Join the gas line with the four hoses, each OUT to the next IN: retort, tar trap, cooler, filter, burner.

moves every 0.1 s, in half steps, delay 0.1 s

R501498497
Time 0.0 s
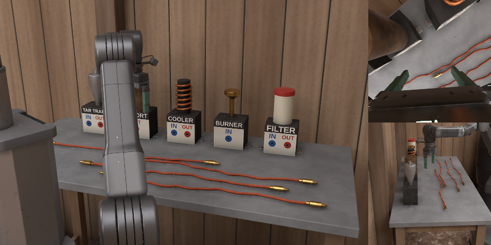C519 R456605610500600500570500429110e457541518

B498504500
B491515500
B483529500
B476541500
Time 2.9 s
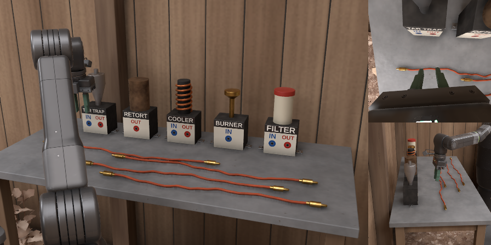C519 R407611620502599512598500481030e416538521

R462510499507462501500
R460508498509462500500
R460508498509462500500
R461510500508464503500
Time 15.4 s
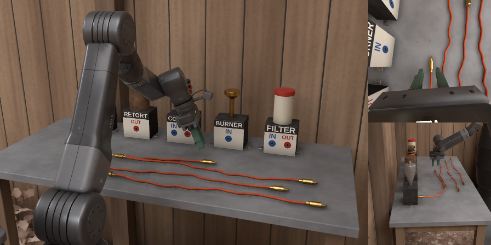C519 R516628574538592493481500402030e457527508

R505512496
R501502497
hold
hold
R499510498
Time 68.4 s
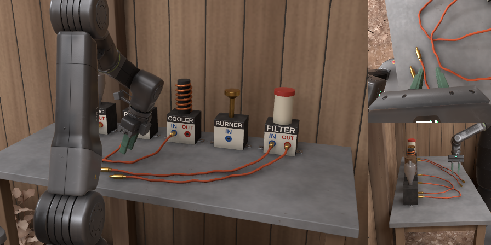C519 R450625562465592515540500592030e445514484

R425528489501470502500
R456532493499478503500
R480526498501486502500
R495514498
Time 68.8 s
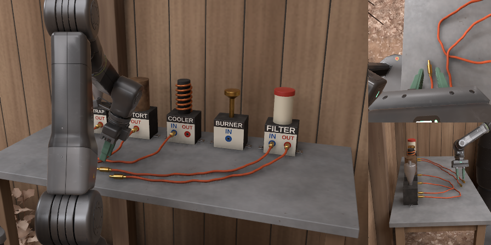C519 R436630560462592508523500597030e440514487

hold
R501498497500500500500
hold
R500500500
R500510500
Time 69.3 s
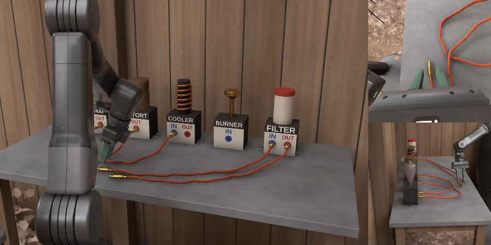C519 R436632560462592508520500598030e440515488

R499520498
R499532498
R501538497
R501534497
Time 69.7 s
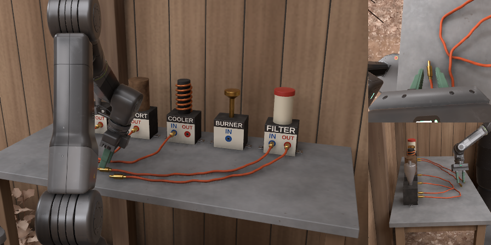C519 R435637560462592508520500598030e440516492

R501522497
R500510500
hold
hold
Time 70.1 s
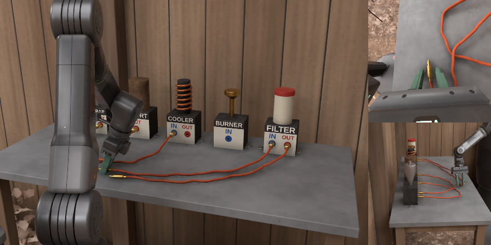C519 R436642560462592508520500598030e441518495

R501500497500500500470
hold
hold
hold
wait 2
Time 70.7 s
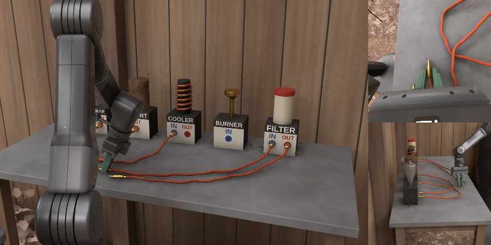C519 R436642560462592508520500598014e441518495

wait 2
R500492500500504500500
R500480500500510500500
R503462501500520500500
R505448502500528500500
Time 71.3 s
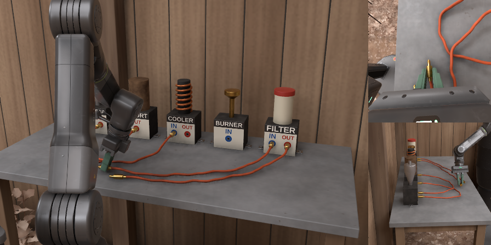C519 R436639560462592510525500597014e441517494

R512446508500532500500
R519452514500536500500
R531464521500538500500
R542474527500536500500
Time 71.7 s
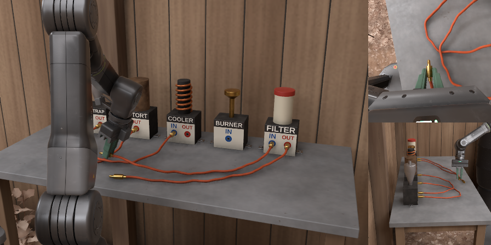C519 R439628563466592518549500587014e440513484

R554488533500536500500
R560496537502538499500
R563500540502538499500
R563500538500536500500
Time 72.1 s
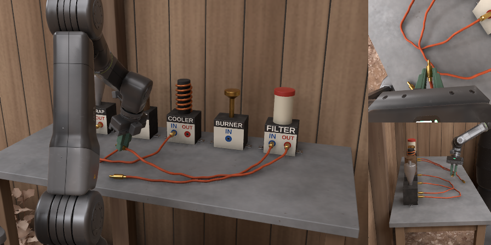C519 R449626569471592526568500573014e443514485

R563500540500536500500
R563500538499538498500
R563500538501538497500
R563500538502536499500
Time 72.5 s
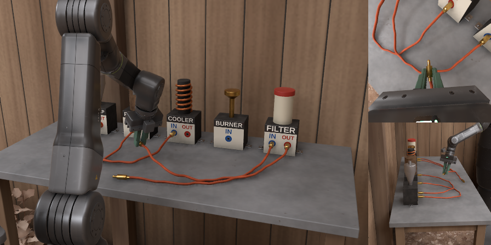C519 R464627579481592533587501549014e446516490

R564498537500536500500
R564498537500536500500
R564500537502538499500
R563500538502538499500
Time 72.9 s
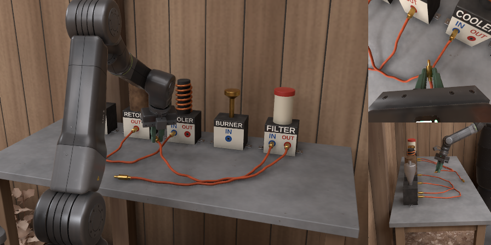C519 R478627588490592537597501524014e450519496

R562500536499536498500
R560502537499536498500
R554510539500536500500
R547514543502536499500
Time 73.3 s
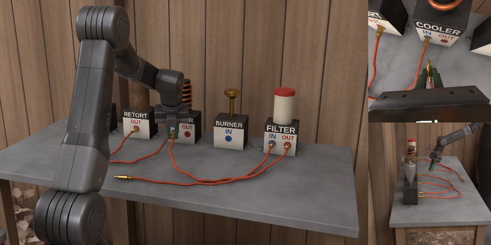C519 R489627595500592538600500500014e453523503

R536520543502536499500
R527522541502532499500
R517518530500522500500
R510512518500514500500
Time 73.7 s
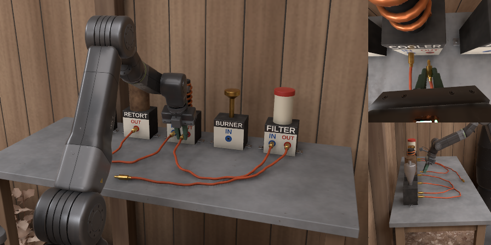C519 R498632605510592537597500474014e456529512

hold
R500500500
hold
hold
hold
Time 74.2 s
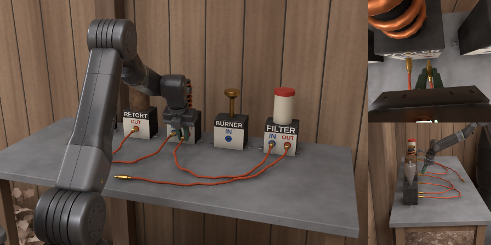C519 R499634607512592537595500468014e456531515

hold
R500496496
hold
hold
R501498497
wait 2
R502498504
R504496509
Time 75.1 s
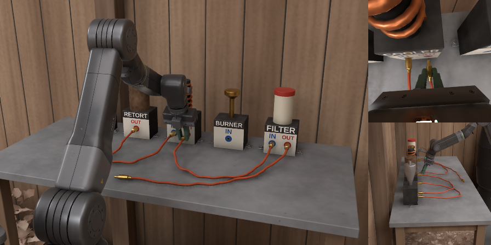C519 R499634607512592537595500468014e456531515

R506496513
R507496516500502500500
R508498523502502499500
R510498528505500498500
